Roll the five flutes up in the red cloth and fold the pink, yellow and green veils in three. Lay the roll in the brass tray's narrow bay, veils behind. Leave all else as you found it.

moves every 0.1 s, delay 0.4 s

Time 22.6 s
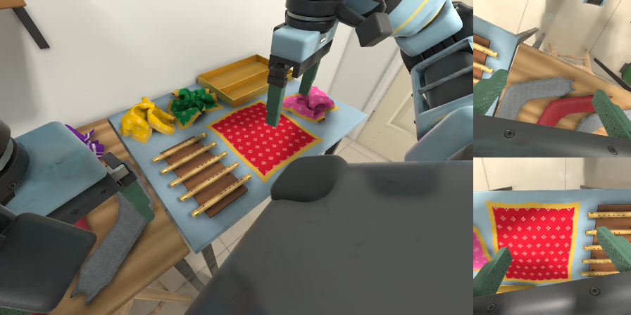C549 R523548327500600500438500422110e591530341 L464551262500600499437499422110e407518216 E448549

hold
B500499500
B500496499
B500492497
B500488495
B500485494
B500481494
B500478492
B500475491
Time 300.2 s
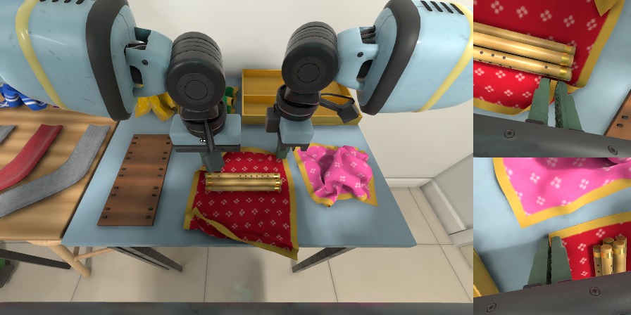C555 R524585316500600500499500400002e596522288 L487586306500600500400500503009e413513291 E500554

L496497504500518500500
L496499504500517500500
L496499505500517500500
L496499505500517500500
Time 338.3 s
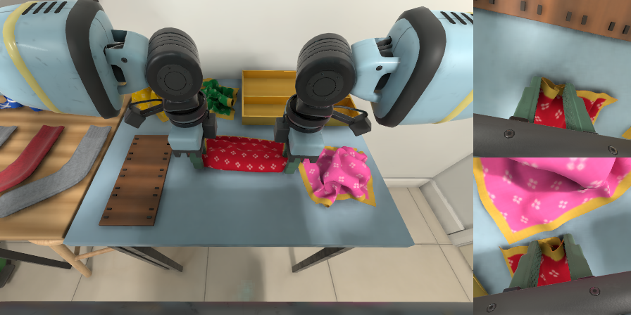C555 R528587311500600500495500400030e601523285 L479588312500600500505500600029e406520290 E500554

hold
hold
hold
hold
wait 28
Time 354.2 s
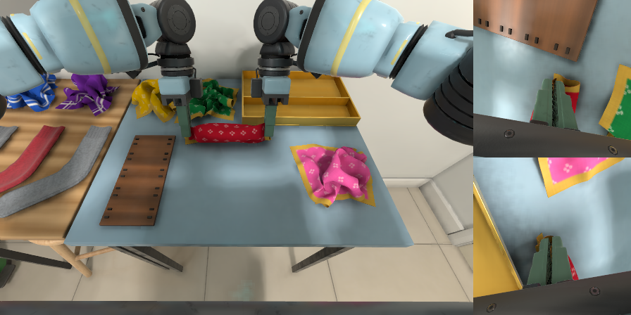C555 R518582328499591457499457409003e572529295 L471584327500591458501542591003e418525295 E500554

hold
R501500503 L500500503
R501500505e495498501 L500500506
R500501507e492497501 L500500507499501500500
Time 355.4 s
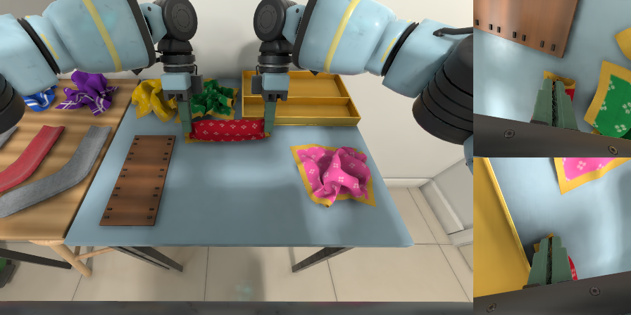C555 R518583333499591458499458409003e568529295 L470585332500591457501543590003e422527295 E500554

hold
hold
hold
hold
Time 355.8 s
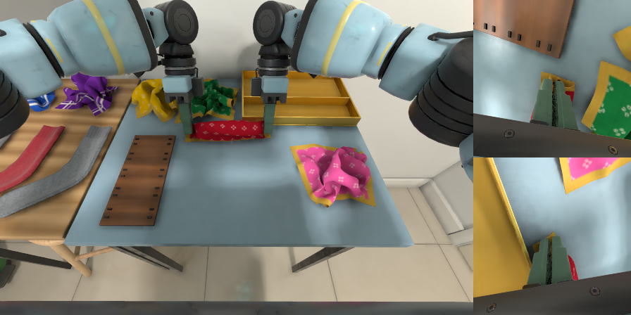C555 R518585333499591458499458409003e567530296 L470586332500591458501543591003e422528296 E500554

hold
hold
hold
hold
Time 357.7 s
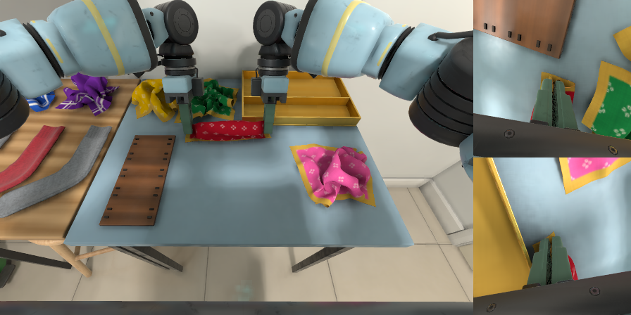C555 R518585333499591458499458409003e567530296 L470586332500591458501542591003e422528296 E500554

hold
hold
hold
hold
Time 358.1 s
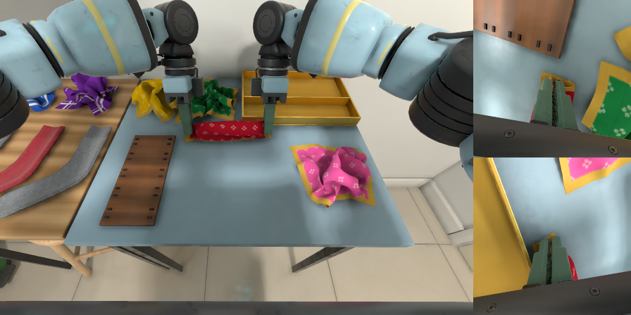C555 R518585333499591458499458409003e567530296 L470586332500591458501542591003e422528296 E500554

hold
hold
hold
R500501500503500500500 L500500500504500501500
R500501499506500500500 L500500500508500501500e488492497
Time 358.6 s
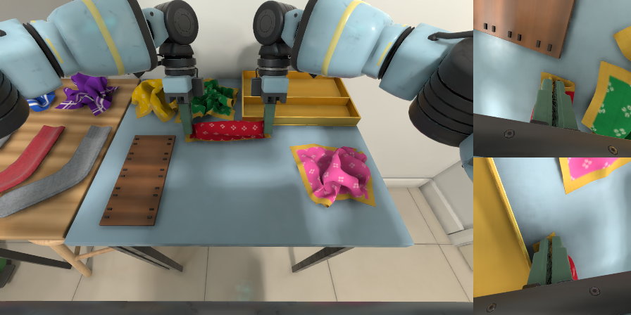C555 R518585333499591458499458409003e567530296 L470586332500591458501542591003e422528296 E500554

R500500498509499500500 L500500500510499500500
R500500498511500500500 L500500499511499500500
R499500498513500500500 L500500499513500500500
R499500498513500500500 L500500499514500500500e482487493
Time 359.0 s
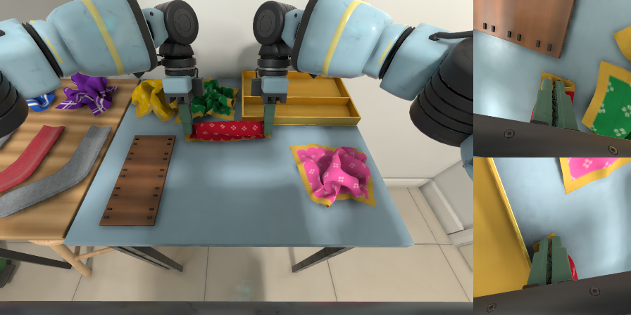C555 R518585333499592460499460408003e568529295 L471586332499591459501541591003e421527295 E500554

R500500499513500500500 L500500499513500500500
R500500499512500500500 L500499500513500500500
R500501499513500500500e513490496 L500500500513500499500
R499501499513500500500 L500500499513500499500
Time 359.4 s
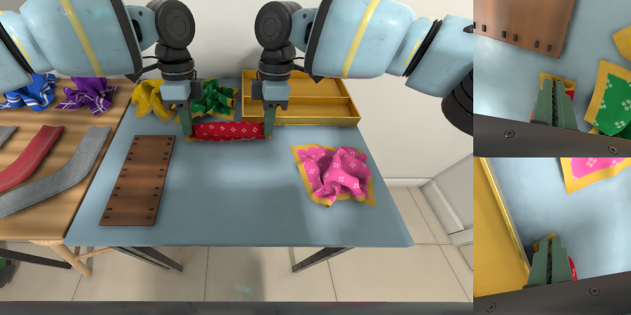C555 R518585332500597475499475403003e576526294 L470586332499597476501524597003e414524293 E500554

R500500498513500501500 L499501499513499500500
R500501498512500500500 L499500499513499500500
R500500499511500500500 L500500500511500500500
R500501500508500500500 L500501500508500500500
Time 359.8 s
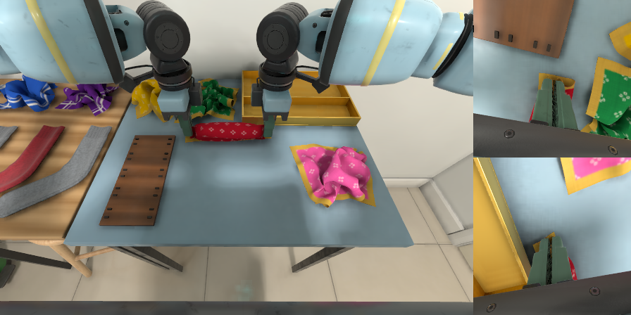C555 R518585332500600495499495400003e583522292 L470586331500600495501505600003e407519291 E500554

R500501500504500500500
L500500500501500501500
hold
hold
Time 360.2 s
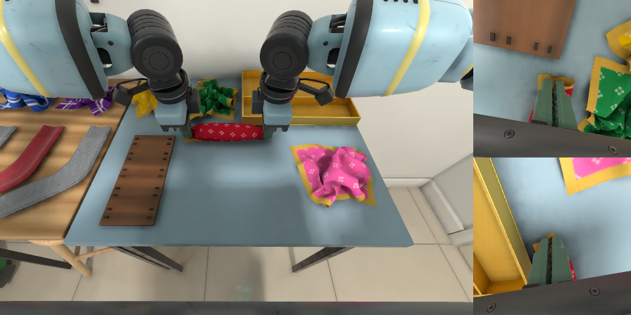C555 R518585332500599513499513401003e588520291 L470586331500599514500486599003e402517288 E500554

hold
hold
hold
hold
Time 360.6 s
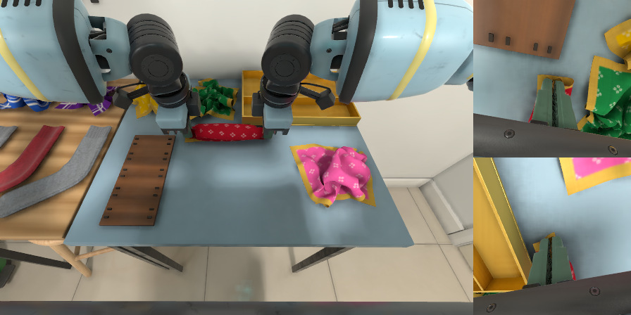C555 R518585332500599517499517401003e588519290 L470586331500598518500482598003e402517288 E500554

R500500501500500500519 L500499500500500500519
R501498501 L500498499
R501495500 L499495499499500499500
R503487498498500500500e501491498 L498488498497501499500e498493498
R504481497497499500500 L496481498496501499500e498490496
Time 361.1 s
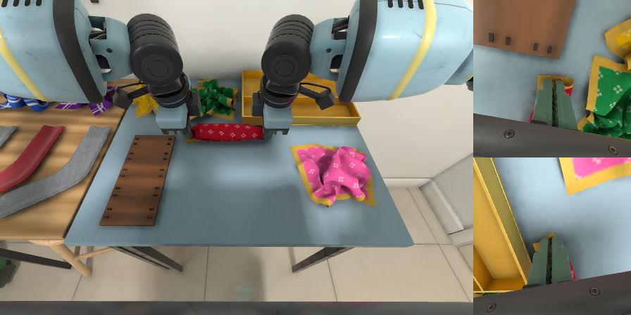C555 R518585332500599517499517401003e588519290 L470586331500598518501482598003e402517288 E500554

R505478495496500500500 L496478497496500500500
R506480493496500500500 L497479496496500500500
R505482493497500500500 L498482497497500500500
R505486494498500500500 L499486497497500500500
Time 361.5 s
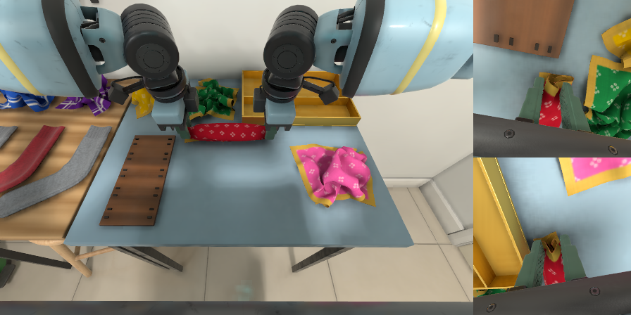C555 R519581331500599515499515401022e589518290 L470583330501599515501485599022e402516287 E500554

R503492496 L499492498
R501497499499500500500
hold
hold
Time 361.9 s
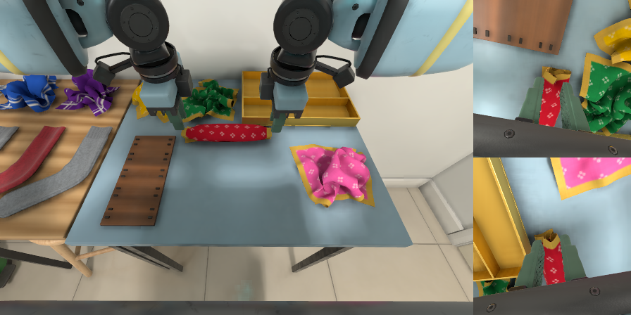C555 R521574329500600510499510401022e591514289 L468575329501600510501490600022e401513286 E500554

R510497498 L512498499
R521493496 L525496497
R531490494499500500500 L537494496499500501500e530493510
R536490493498500500500e528495484 L542494495e537492511
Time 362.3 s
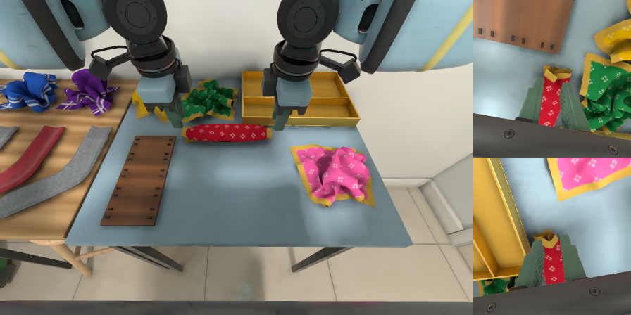C555 R522572328500600509499509400022e591514288 L468573329501600509501491600022e401512286 E500554

R539491493498500500500 L546494494498500500500e540494510
R539491493498500499500 L547495494e541497509
R538495493498500499500 L547498494498500500500e541499507
R537498494498500500500 L545500493498500500500
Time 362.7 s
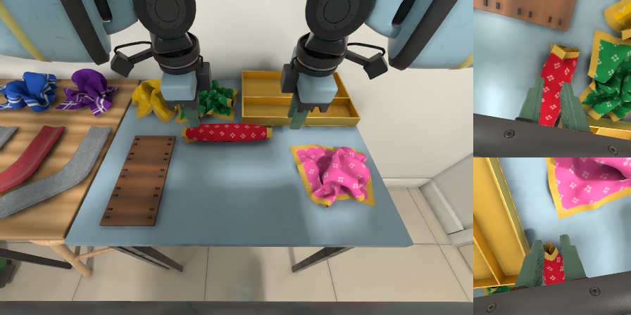C555 R534568326500600508499508400022e602512283 L482571327500600508501492600022e413509290 E500554

R538501494498500500500 L546501492498500500500
R538502494498500500500 L548503492498500500500
R537501494498500500500 L548504493498500500500e546505498
R533502495498500500500 L542505493498500500500
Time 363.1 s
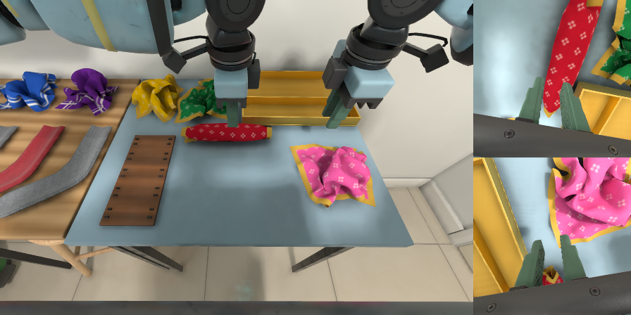C555 R548566323500600505499505400022e611512277 L500570325500600505501495600022e426509293 E500554

R520501497 L525503495e523510499
R507500499499500499500 L508501499e506511502
R500500500499500499510 L500500501500500499510e499513503
R505501499 L506501499e503515502
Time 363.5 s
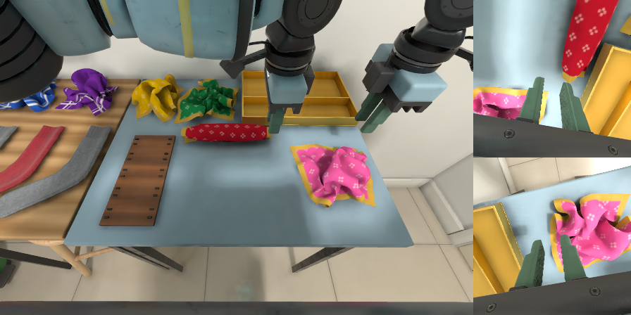C555 R565566320500600502499502400022e622514268 L520570321499600502501498600022e446510293 E500554

R513501498 L517502497499500500500e517513499
R514502498499500500500 L518503496499500500500e517506497
L509501499e508501498
R501499500
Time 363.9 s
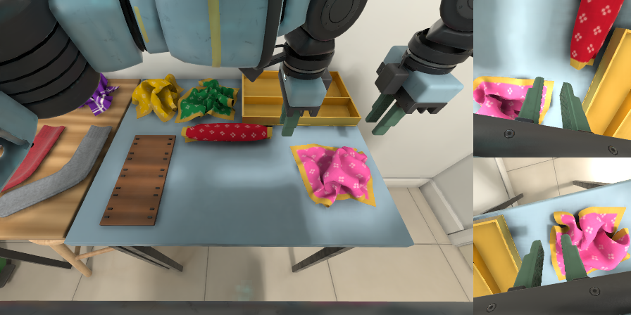C555 R568566320500600501499501400031e625516265 L525571321500600501501499600030e453516293 E500554

hold
hold
R499505499 L502504499
R498512497e503501497 L503511500500499500500
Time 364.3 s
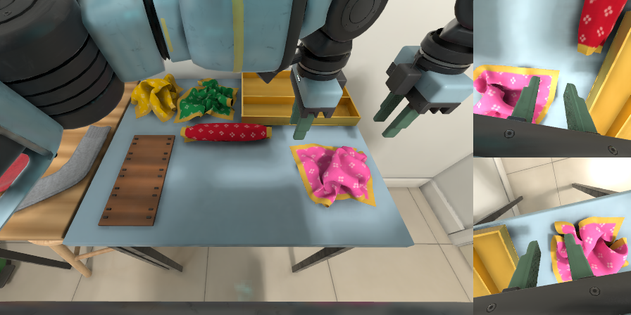C555 R572566319500600500499500400032e626516263 L530571320500600500501500600032e458518293 E500554

R498519494 L505518500500497500500
R499522493500500500495 L506521500500497500500
R499522493 L507521500500497500500
R498519494 L506518500e505518500
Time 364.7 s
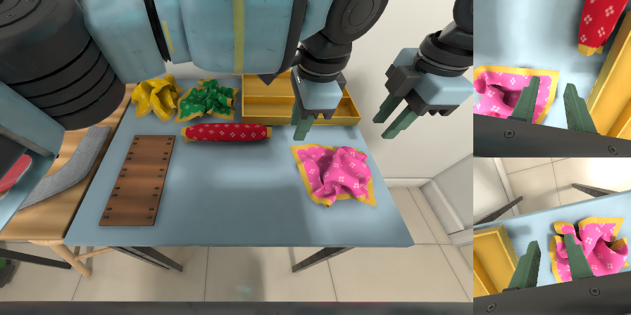C555 R572568319500600500499500400032e627517263 L531573319500600500501500600032e458519293 E500554

R499513495 L504513500500499500500e503516500
R500506498 L501506500500499500500e501508500
R500501500
hold
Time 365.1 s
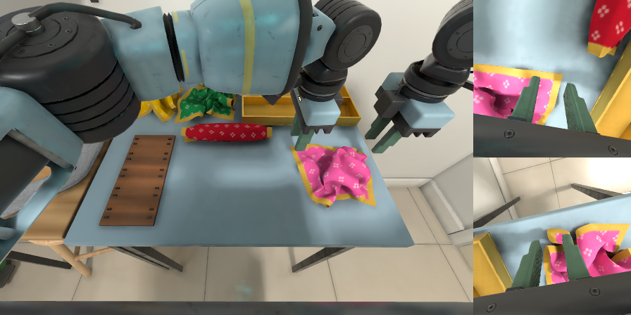C555 R572577316500600500499500400027e628520262 L533581319500600500496500600032e460523293 E500554

hold
R499502500 L500501500
R499504500 L500502500
R499507500 L500504499
R499510500 L500506499499500499500
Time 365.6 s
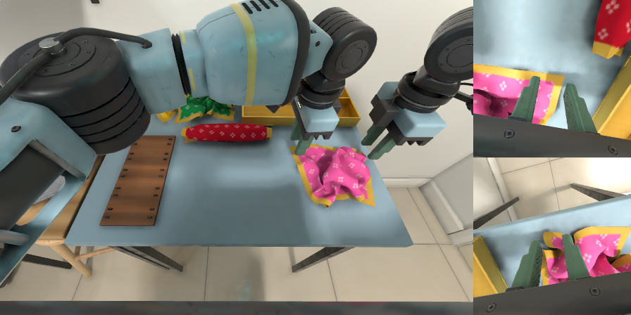C555 R572580315500600500499500400027e628521262 L534584319500600500495500600032e461528293 E500554

R499511499 L500507500
R499510500 L500507500
R500509500 L500506500
R500509500 L500506500
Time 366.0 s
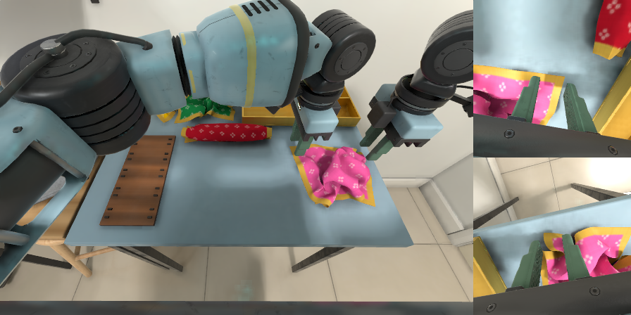C555 R571581315500600500499500400027e628522262 L534585319500600500495500600032e461529293 E500554

R500507500 L500505500
hold
L500500500500500500497
L500500501500500500509
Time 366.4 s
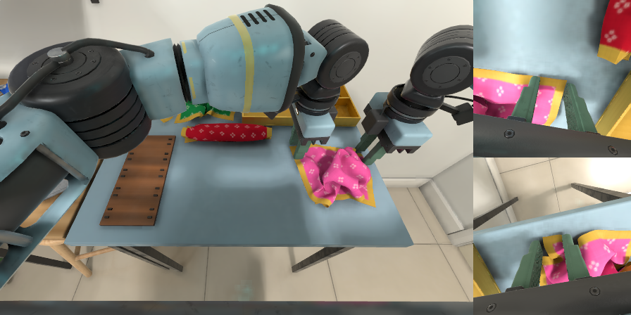C555 R571586315500600500499500400027e628524263 L534588319501600499495501600032e461531293 E500554

hold
hold
hold
hold
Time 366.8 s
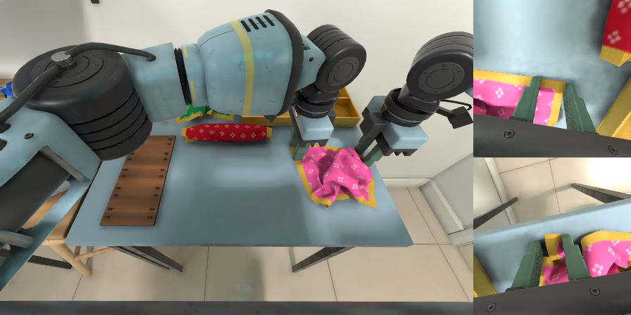C555 R571587315500600500499500400027e628524263 L534589319501600499495501600030e461531293 E500554

hold
R500502500 L500502500
L500503500
R500503500 L500504500
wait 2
R500503500500501500494 L500504499500500500490
R500503498 L500503497
R500503498 L500503496
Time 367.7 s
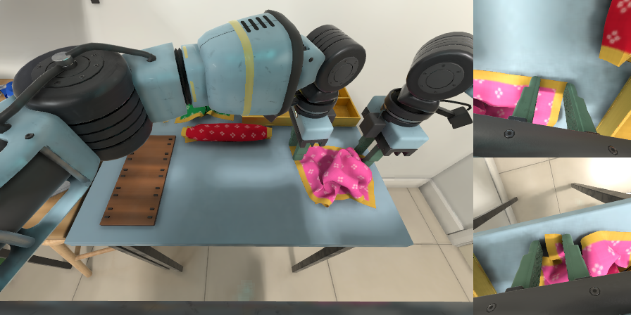C555 R571587315500600500499500400027e628524263 L534589319501600500495500600031e461532293 E500554

L500503498
R500503499500500500494 L500503498499500501494
R501503497 L500503497
R501503497 L500504497
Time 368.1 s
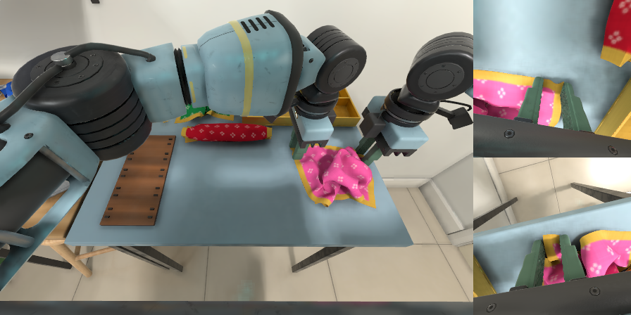C555 R571587315500600500498500400020e628524263 L534589319501600500495500600021e461531293 E500554

hold
L500503499
hold
hold
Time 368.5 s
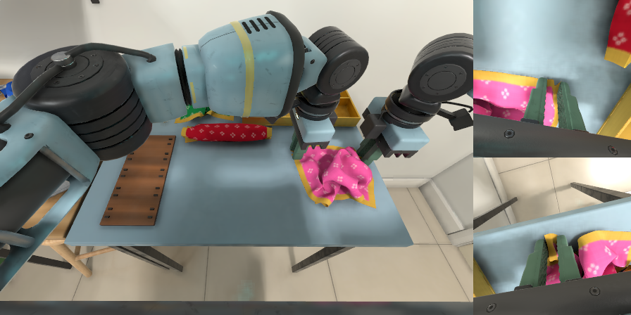C555 R571587314500600500498500400014e629525262 L534589317500600500495500600015e461531293 E500554

R500502499500500500493 L500503499500500500492
R500502498500500500493 L500503498500500500492
R500503497500500500493 L501503497499500500492
R500502498500500500495 L501503497
R501502499500500500495
L500503499500500500500
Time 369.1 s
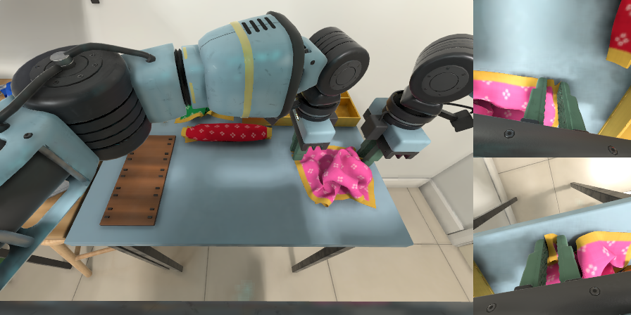C555 R571587314500600500498500400014e629525262 L534589317500600500495500600015e461531293 E500554

R500503500 L500503500500500500495
hold
hold
hold
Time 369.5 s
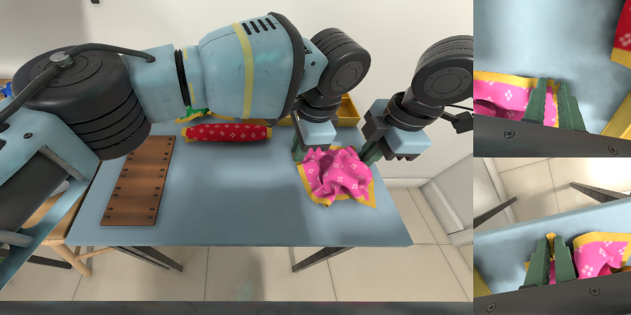C555 R571587313500600501498501400008e629525261 L534589316500600499495501600011e461532293 E500554

hold
R500494500499499499500 L499493499
R500485501 L497484498500501500500
R498477502 L496476498500502500495
R497475501 L495474498501502500500
R497474502501500499500 L494472499502501500500
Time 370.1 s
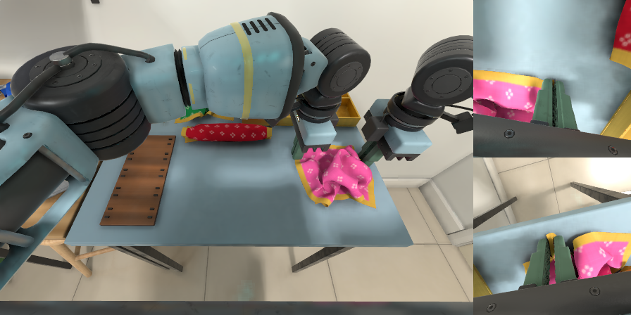C555 R571587313500600501498501400008e629525261 L534589316500600500495500600003e460532293 E500554

R497473502502500500500 L493472499503501500500
R496472503504500500500 L492472498504502500500e490480500
R496472503505500500500 L491472498504502501500
R495473502505500500500e498486498 L490472499505501501500
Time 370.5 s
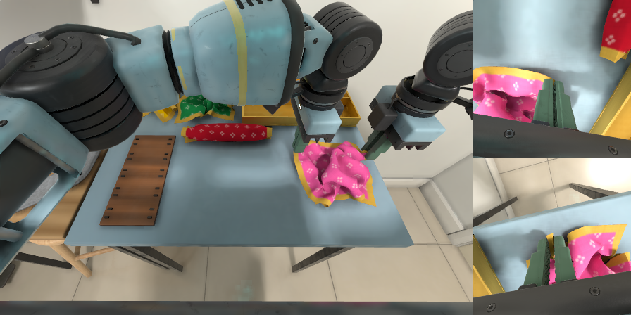C555 R570579313500600500499500400008e628522262 L533580316500600500497500600001e458527294 E500554

R495474502505500500500 L491474498505500500500
R495475502506500500500 L491476498505500500500
R495478502506500500500 L492479499505501500500
R496483502505500500500 L493482500505501500500
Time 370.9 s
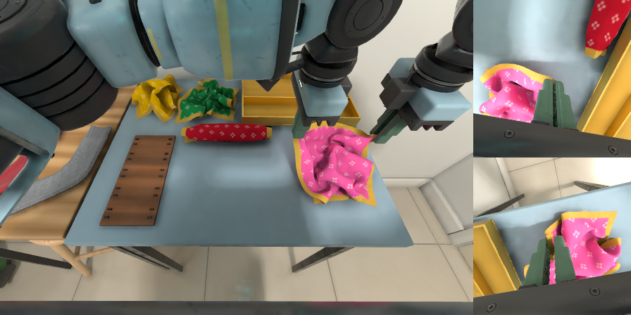C555 R568565314501600506499506400008e628516261 L529566315500600507500493600001e453517294 E500554

R496487502503500500500 L494487500504500500500
R498493501502500500500 L497493499
L499498500
hold
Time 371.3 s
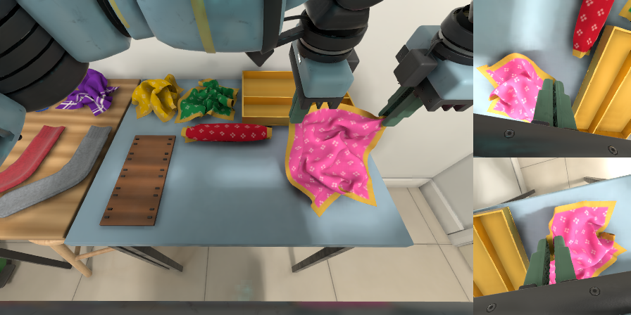C555 R566555315501599515499515401008e627512260 L525556315500599514500486599001e449512293 E500554

hold
hold
hold
R500499500 L500499500
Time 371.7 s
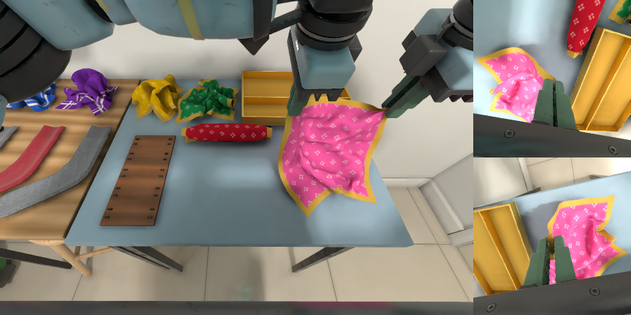C555 R565552315501599517499517401008e627512260 L524554314500599517500483599001e448511293 E500554

R500493500501500500500 L499493500502500500500
R500486500503500500500 L498486499503501500500
R500479500504500500500 L497480499504501500500
R500476500505500500500e500497499 L496476500505500500500e497482494
R500474501506500500500 L496474500506500500500
R500473501507500500500 L496473500507500500500
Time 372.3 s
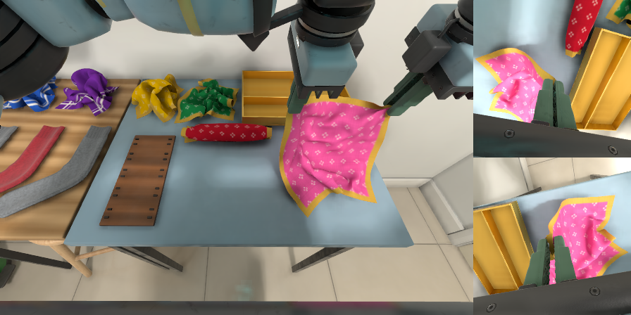C555 R565550315501598518499518402008e627511260 L523552314500598519500481598001e448510293 E500554

R500473501507500500500 L497473500507500501500
R500474501507500500500 L497474501507500501500
R500474503508500500500e499499501 L498474503508500500500
R500473505509500500500 L498474504508500500500
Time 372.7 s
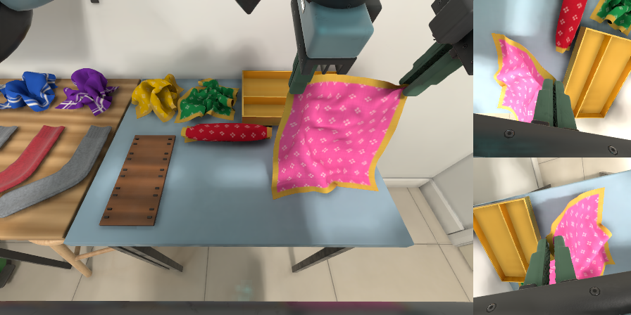C555 R565540316501597526499526403008e627509259 L522541314501597526501474596001e446503291 E500554

R500474506509500500500 L498483503506500500500
R501475506509500500500
R501486504
R500495502502500500500
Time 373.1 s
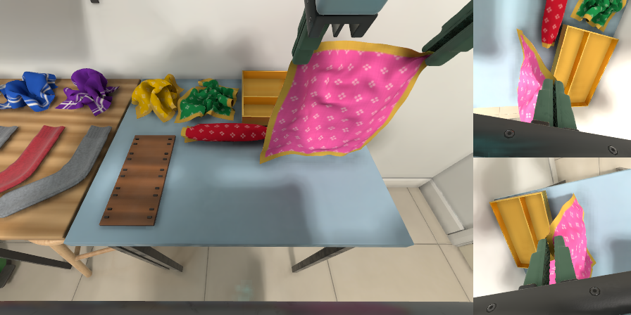C555 R565527317500592538499538408008e626507259 L521528316500592538501462592001e446495287 E500554

hold
R500500500
hold
hold
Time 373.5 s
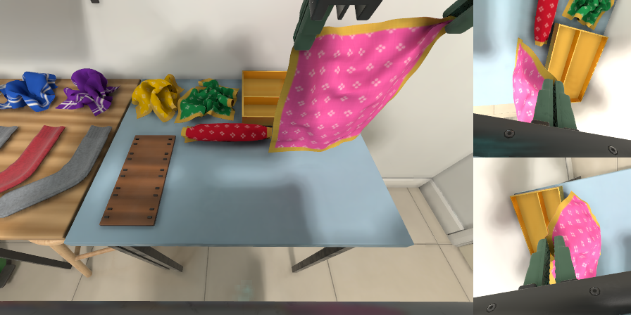C555 R565520318500589546500546411008e626505258 L520527316500591540501460591001e445494287 E500554

hold
hold
hold
hold
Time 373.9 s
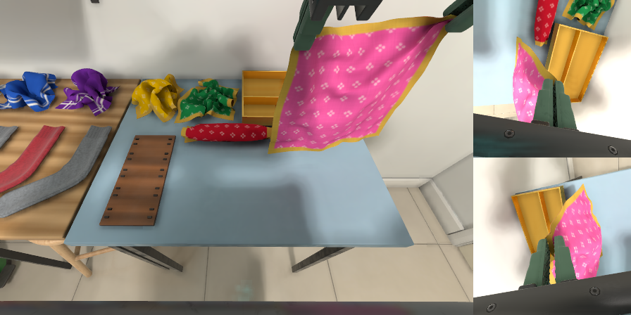C555 R565520318500589546500546411008e626505258 L520527316500592540501460592001e445494287 E500554

hold
hold
hold
hold
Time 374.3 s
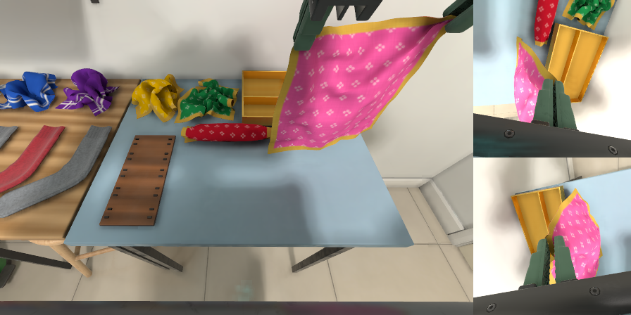C555 R565520318500589546500546411008e626505258 L520527316500592540501460592001e445494287 E500554

hold
hold
hold
hold
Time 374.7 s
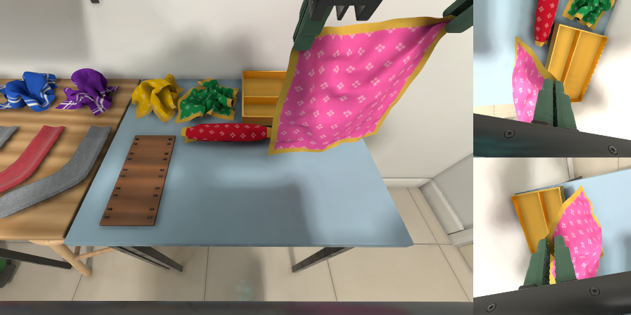C555 R565520318500589546500546411008e626505258 L520527316500592540501460592001e445494287 E500554

hold
hold
hold
hold
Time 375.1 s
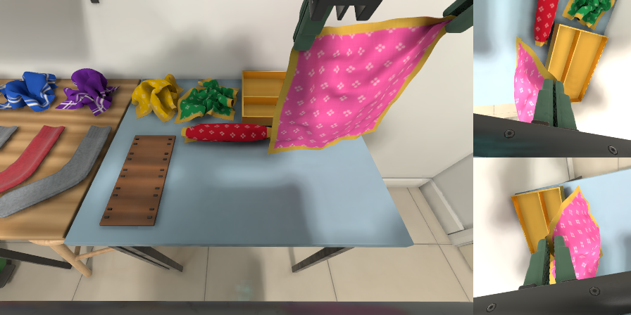C555 R565520318500589546500546411008e626505258 L520527316500592540501460592001e445494287 E500554

hold
hold
R500500506 L500497506501500500500
R500500512500501500500 L499495513502500500500
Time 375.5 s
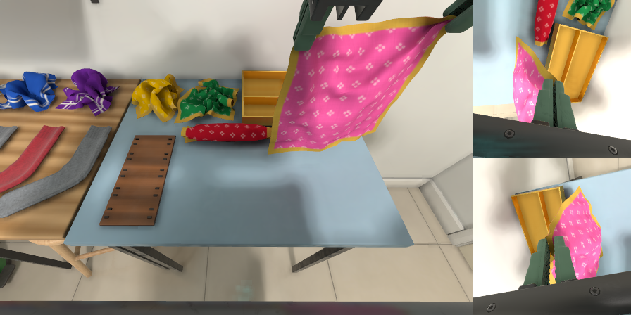C555 R565520318500589546500546411008e626505258 L520527316500592540501460592001e445494287 E500554

R500500517 L497493519503500500500
R499500520501500500500 L497492522503500500500
R499500522 L497492524503500499500e500497498
R500500523e492497508 L497493525503500499500
R500500523501500500500 L497494525503500500500
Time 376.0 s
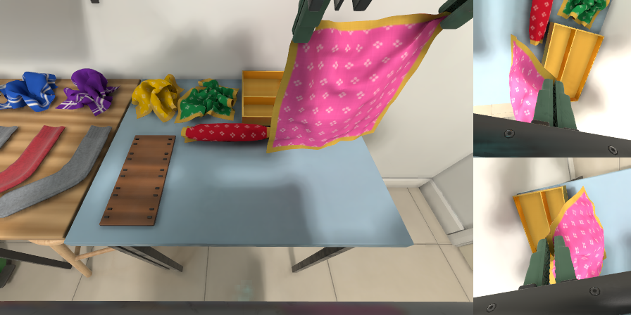C555 R565520322501589546499546411008e625505259 L520525320500591542501458591001e446494287 E500554

R500499523502500500500 L498496524503500500500
R500500525502500500500 L498498525503500500500
R500500526502500500500 L498498526503500500500
R499500523502500500500 L498499523
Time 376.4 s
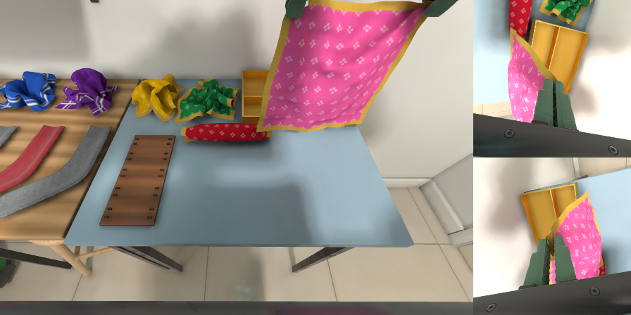C555 R565520333501588547499547412008e621505264 L518522331501589546501454589001e447493286 E500554

R500500518503501500500 L499499518502500500500
R500500510 L500500509
L500500503
hold
